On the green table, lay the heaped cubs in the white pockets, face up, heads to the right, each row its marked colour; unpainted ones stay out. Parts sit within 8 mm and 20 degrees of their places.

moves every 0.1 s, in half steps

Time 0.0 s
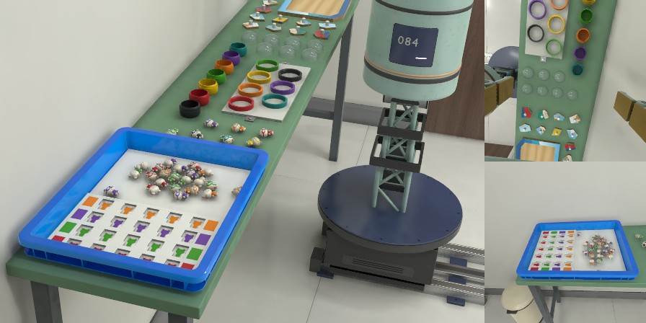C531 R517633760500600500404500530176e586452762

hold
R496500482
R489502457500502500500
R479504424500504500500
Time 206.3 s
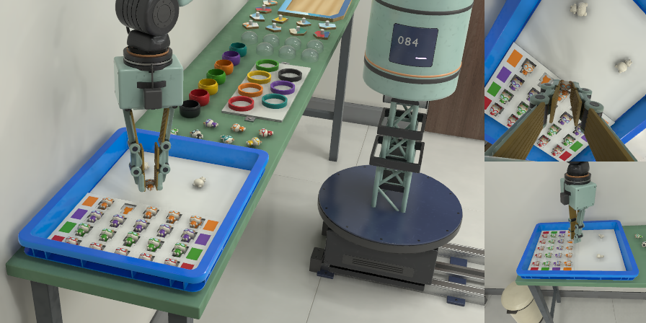C531 R457695556498600492599503517021e532569645

R443520475490578497500
R455524479492560497500
R472520483492538499500
R485512492494518501500
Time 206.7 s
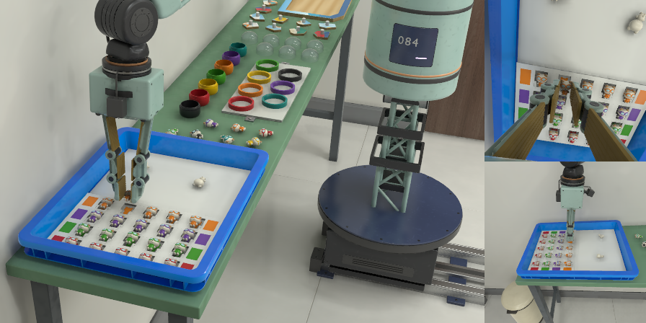C531 R449699552497599489597500475021e528584645

R496502496
hold
hold
R500500500500500502500
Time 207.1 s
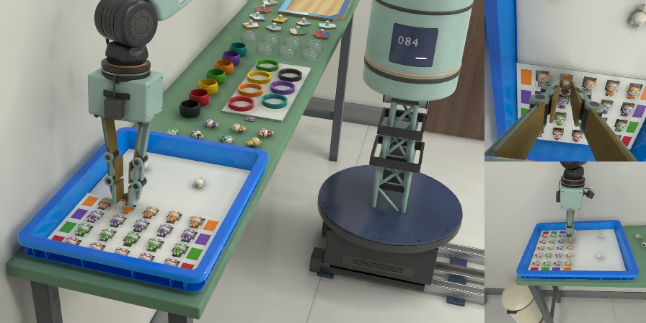C531 R447700551496599487595500470021e528583645

R500500500
R500512498
R498522498500502500500
R500526500
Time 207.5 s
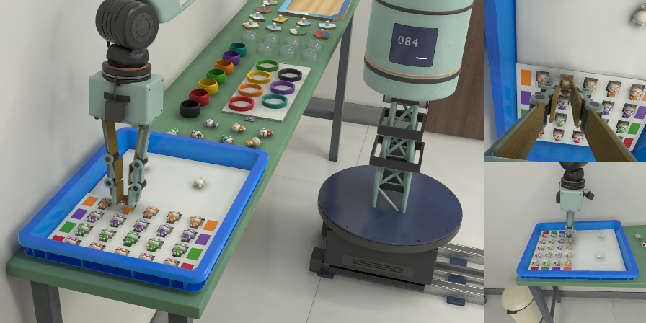C531 R447702551496599487595500470021e528584645

R500520500
hold
R500504498500500500512
R500500500
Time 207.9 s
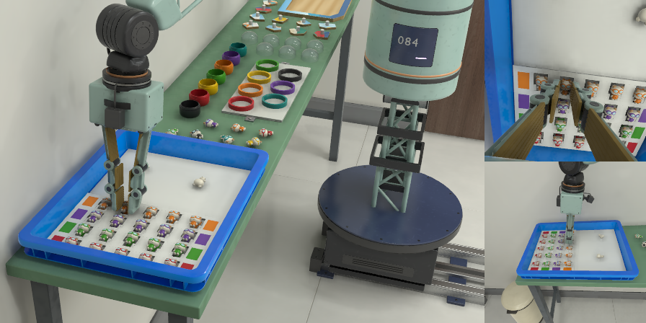C531 R447704551496599487595500469021e528586645

hold
hold
hold
hold
R500500500
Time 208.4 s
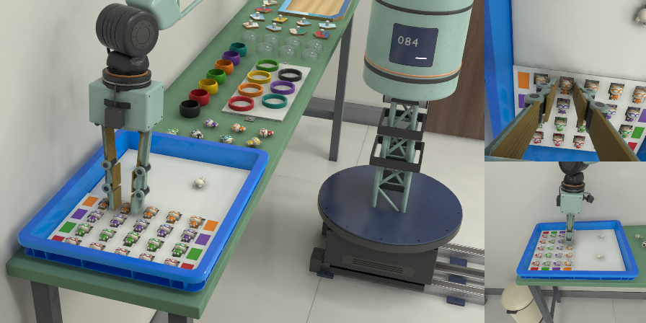C531 R447704551496599487595500469033e528586645

R500488500
R500472500
R506446497498494504500
R515432494497486506540
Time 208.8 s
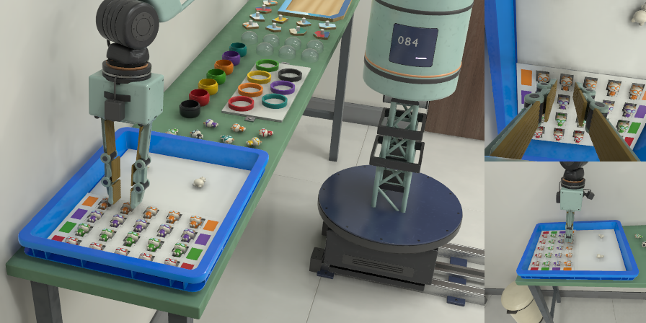C531 R447701551495599487595500469033e528580645

R531428488495474513540
R543440485494464519540
R554450484495456523540
R558448483495454527540
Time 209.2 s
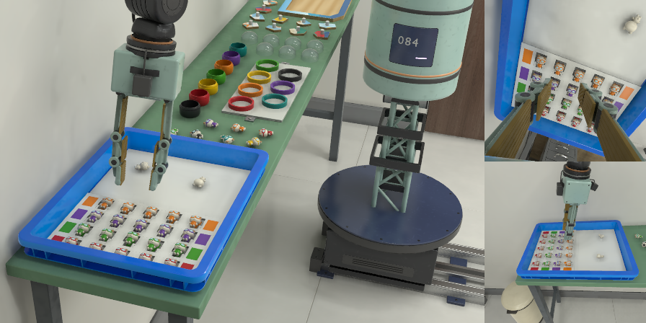C531 R456687548487597480599512494060e537555646

R552454484495458525540
R543464487498466518540
R523482493501480510540
R510494497500494502536
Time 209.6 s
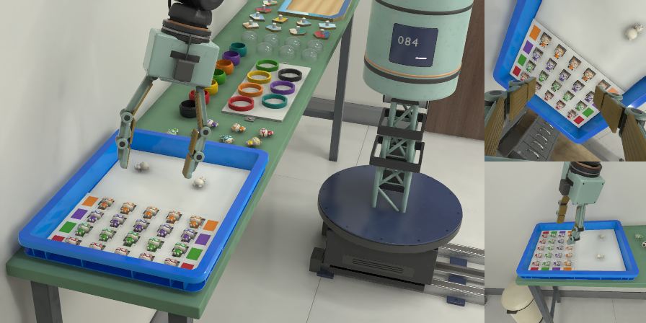C531 R464679545478594473595527517118e546539648

R500500500500500500500
hold
hold
hold
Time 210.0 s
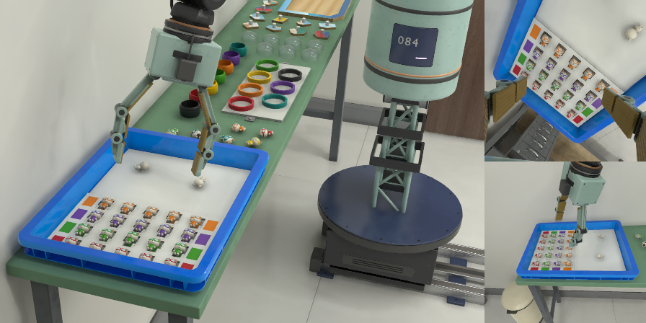C531 R465679545478594473595527517139e546538648

hold
hold
hold
hold
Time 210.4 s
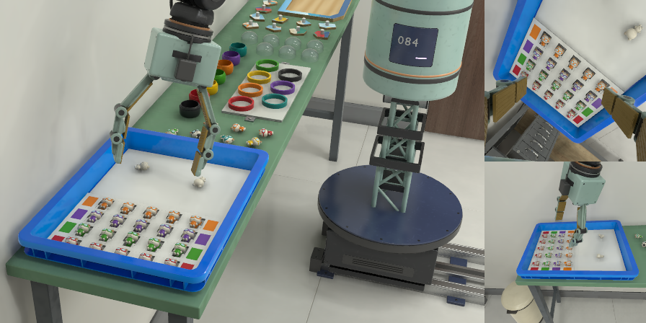C531 R464679545478594473595527517139e546539648

hold
hold
hold
hold
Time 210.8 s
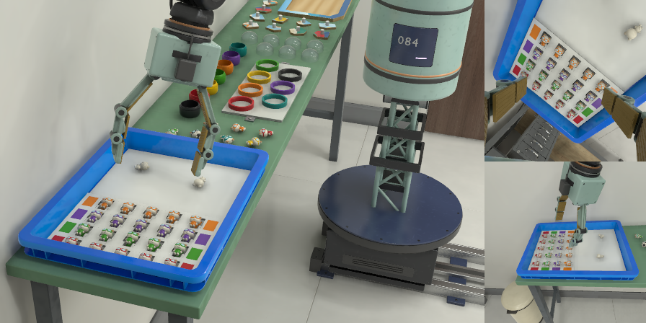C531 R464679545478594473595527517139e546539648

done
